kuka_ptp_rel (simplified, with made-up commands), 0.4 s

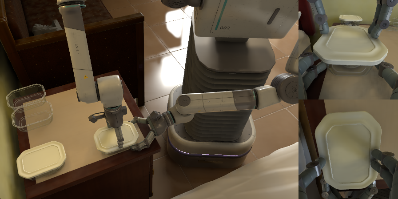R joints -12 123 -17 111 -73 33 -7, 439 -460 617, 0 -1 -100, -91 -42 1, 82, tips 0 -50 146, 12 49 147, -12 49 147. L joints 56 -12 -93 71 144 23 -13, 417 -411 570, 39 -89 -23, -92 -40 0, 89, tips 0 56 146, 12 -53 147, -12 -47 146. Torso joints 92. Camera 1012 -318 1424, -68 -2 -73, -4 100 1

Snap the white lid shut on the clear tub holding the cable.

R: PTP_REL {A1 -2.83, A2 8.66, A3 0.61, A4 3.88, A5 -8.44, A6 -5.57, A7 14.76}
R: GRIP(126.1)
R: SET_thumb({thumb_x 0.0, thumb_y -22.4, thumb_z -2.4})
R: SET_index({index_x 0.0, index_y 20.1, index_z -1.0})
R: SET_middle({middle_x 0.0, middle_y 26.0, middle_z -2.5})
L: PTP_REL {A1 -0.08, A2 0.00, A3 0.03, A4 -0.03, A5 -0.15, A6 -0.05, A7 0.06}
L: GRIP(93.7)
L: SET_thumb({thumb_x 0.0, thumb_y 6.5, thumb_z -0.4})
L: SET_index({index_x 0.0, index_y -5.4, index_z -0.2})
L: SET_middle({middle_x 0.0, middle_y -6.1, middle_z 0.3})
